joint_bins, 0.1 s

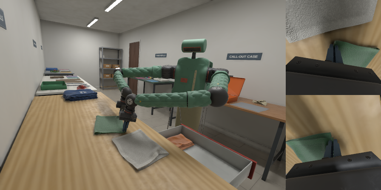R joints 76 74 -94 123 65 -80 11, 625 -437 817, 15 -15 -98, -66 73 -21, 4. L joints 82 3 -96 79 77 -71 -60, 793 -272 816, 14 -16 -98, 65 -73 21, 3. Torso joints 635. Base. Camera 1466 208 1264, -86 -45 -24, -48 88 6

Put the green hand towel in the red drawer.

128 128 128 128 128 128 128 0 128 128 128 128 128 128 128 0 128 128 128 128
